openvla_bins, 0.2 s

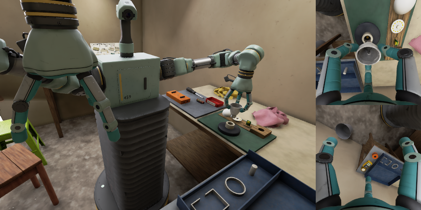R -144 27 277, -3 89 46, 83 -23 50, 142, tips 0 -82 147, 71 41 147, -71 41 147. L 382 8 749, -3 89 46, 53 -38 76, 49, tips 0 33 146, 28 -17 146, -28 -17 146. Base. Camera 489, 3 -89 -46

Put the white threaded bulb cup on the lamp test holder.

128 128 128 128 128 128 255 128 128 128 128 128 128 128 128 128 128 128 129 129 126 129 63 128 128 128 128 128 128 128 128 128 128 128 128
